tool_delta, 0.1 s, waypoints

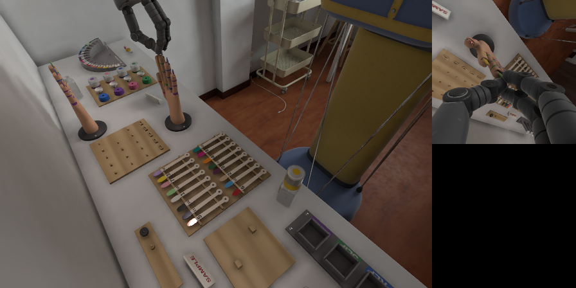R -182 288 641, 32 92 -22, 92 -35 -16, 0, tips 0 -7 175, 15 7 177, -15 5 177. Base. Camera 1365, -4 75 66, 100 5 0

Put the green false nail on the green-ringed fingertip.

R500496505499500503500t500509495i500491496m500496497 B500500500
